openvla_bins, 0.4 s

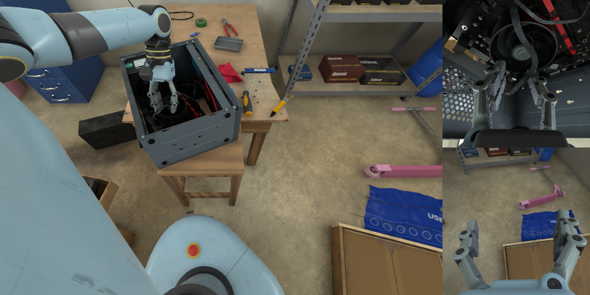R 505 131 346, 43 -37 82, 90 22 -37, 104. L -175 -123 591, -4 81 59, 99 11 -9, 34. Camera 979, 0 -51 -86

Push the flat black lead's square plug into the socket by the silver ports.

128 128 128 128 128 128 255 126 128 122 147 156 159 76
